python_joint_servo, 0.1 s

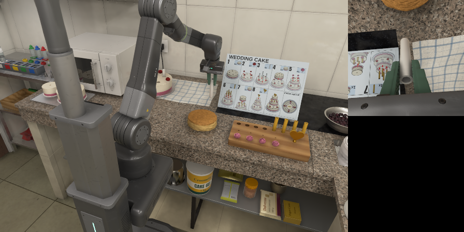R joints 13 33 80 4 52 -15, 598 -177 184, 26 -1 -97, 0 100 -1, 18. Torso joints 484. Base. Camera -577 -417 743, 78 30 -54, 35 -94 -1
arm.servo_j([0.223, 0.584, 1.390, 0.067, 0.909, -0.259])
arm.gripper.move(0.018)
torso.move(0.484)
base.move(0.000, 0.000, 0.000)

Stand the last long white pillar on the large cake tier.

arm.servo_j([0.099, 0.584, 1.384, 0.033, 0.908, -0.119])
arm.gripper.move(0.012)
